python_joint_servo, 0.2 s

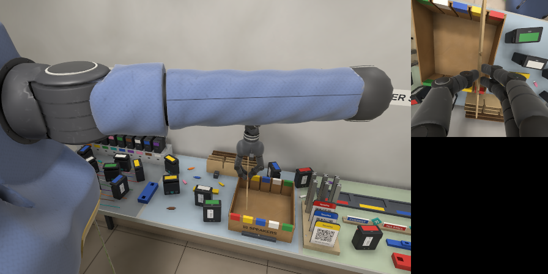R joints 89 84 -111 110 -69 -8 31, 528 -635 196, 0 0 -100, 11 99 0, 0, tips 0 -11 176, 15 10 178, -15 10 178. Torso joints 922. Base. Camera -378 -494 923, 86 4 -51, 4 -100 -1
arm.servo_j([1.556, 1.470, -1.940, 1.924, -1.206, -0.136, 0.544])
arm.gripper.move(0.000)
arm.move_thumb(0.000, -0.011, 0.176)
arm.move_index(0.015, 0.010, 0.178)
arm.move_middle(-0.015, 0.010, 0.178)
torso.move(0.922)
base.move(0.000, 0.000, 0.000)

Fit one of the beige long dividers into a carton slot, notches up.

arm.servo_j([1.543, 1.484, -1.934, 1.933, -1.201, -0.142, 0.650])
arm.move_thumb(0.000, -0.003, 0.172)
arm.move_index(0.015, 0.004, 0.175)
arm.move_middle(-0.015, 0.004, 0.175)
